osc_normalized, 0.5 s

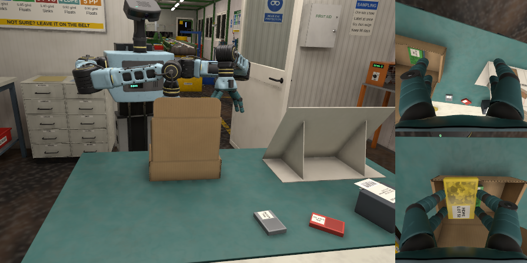R 488 8 1001, -1 -1 -100, 24 97 -1, 49, tips 19 -33 131, 19 33 131, -19 33 131, -19 -33 131. L 481 243 1059, 14 0 -99, 1 100 0, 112, tips 19 66 131, 19 -66 131, -19 -66 131, -19 66 131. Base. Camera 1413 -312 1347, -85 40 -34, 41 91 4

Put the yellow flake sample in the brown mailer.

[0.232, 0.107, -0.424, 0.002, -0.001, -0.010, 0.38, 0.000, 0.000, 0.000, 0.000, 0.000, 0.000, 0.000, 0.000, 0.000, 0.000, 0.000, 0.000, 0.000, 0.002, -0.001, 0.000, 0.000, 0.000, -1.00, 0.000, 0.000, 0.000, 0.000, 0.000, 0.000, 0.000, 0.000, 0.000, 0.000, 0.000, 0.000, 0.000, 0.000, 0.000]
